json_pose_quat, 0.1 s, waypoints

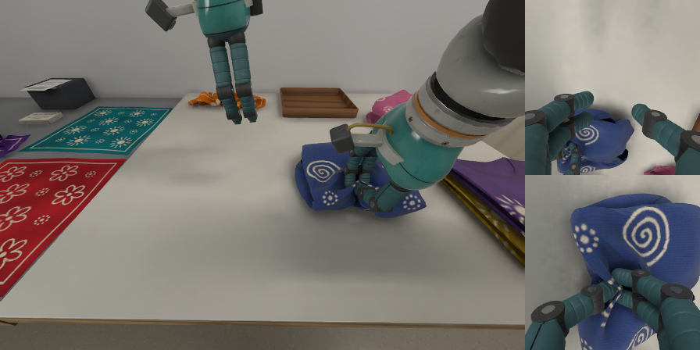R 397 -151 840, 38 0 -93, 93 0 38, 0, tips 0 -4 141, 12 7 145, -12 8 145. L 480 27 938, 9 -13 -99, 100 -1 9, 39, tips 0 28 146, 12 -27 147, -12 -27 147. Base. Head 0 42. Camera 192 0 1049, 74 0 -67, 0 -100 0
{"right": {"position": [0.397, -0.151, 0.840], "rotation": [0.136, 0.695, 0.693, 0.136], "gripper": 0.000, "thumb": [0.000, -0.004, 0.141], "index": [0.012, 0.007, 0.145], "middle": [-0.012, 0.008, 0.145]}, "left": {"position": [0.480, 0.027, 0.938], "rotation": [0.081, 0.709, 0.700, -0.014], "gripper": 0.039, "thumb": [0.000, 0.028, 0.146], "index": [0.012, -0.027, 0.147], "middle": [-0.012, -0.027, 0.147]}, "base": [0.000, 0.000, 0.000], "head": [-0.002, 0.733]}

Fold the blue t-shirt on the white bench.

{"right": {"position": [0.400, -0.152, 0.841], "rotation": [0.134, 0.695, 0.693, 0.135], "thumb": [0.000, 0.013, 0.131], "index": [0.012, -0.008, 0.137], "middle": [-0.012, -0.009, 0.136]}, "left": {"position": [0.481, 0.027, 0.938], "thumb": [0.000, 0.029, 0.146]}, "head": [-0.004, 0.734]}
